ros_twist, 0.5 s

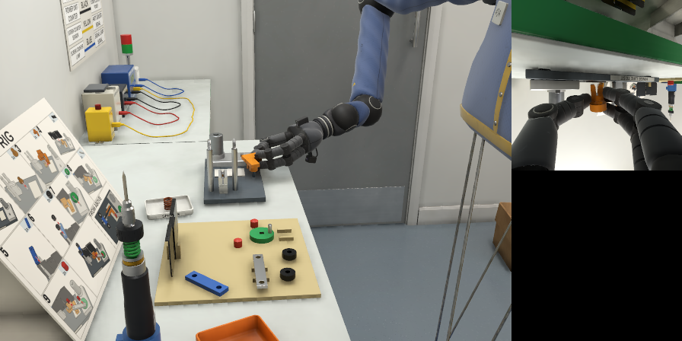R 610 -259 51, 86 45 -24, -45 89 5, 16, tips 0 -20 176, 15 18 178, -15 20 178. Camera 622 989 520, 0 -93 -38, -100 0 -1

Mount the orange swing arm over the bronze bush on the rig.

twist: {linear: {x: 0.003, y: 0.000, z: 0.052}, angular: {x: 0.00, y: 0.00, z: 0.00}}
gripper: {position: 0.000}
thumb: {thumb_x: 0.000, thumb_y: 0.000, thumb_z: 0.000}
index: {index_x: 0.000, index_y: -0.003, index_z: 0.000}
middle: {middle_x: 0.000, middle_y: 0.000, middle_z: 0.000}
